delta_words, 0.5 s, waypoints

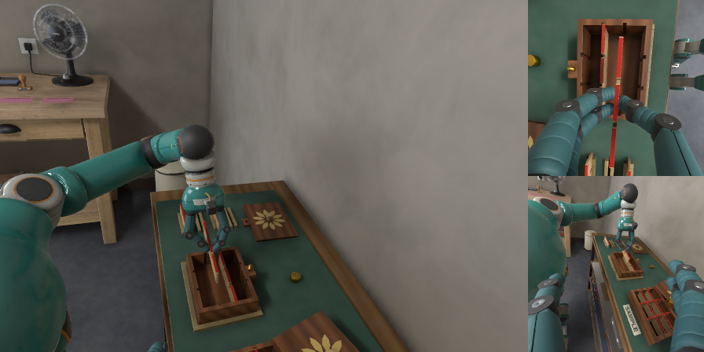R -139 359 191, 5 29 96, 96 -28 4, 126, tips 0 -75 146, 12 74 147, -12 74 147. L -64 515 570, 18 96 -21, -94 11 -34, 0, tips 0 9 145, 12 -7 146, -12 -7 146. Base. Camera 1481, 5 50 87, 99 -11 0

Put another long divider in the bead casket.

R right 0 L right 10 down 11 near 41 tipaway 0 open 1t500479489i500516492m500516492 B500500500
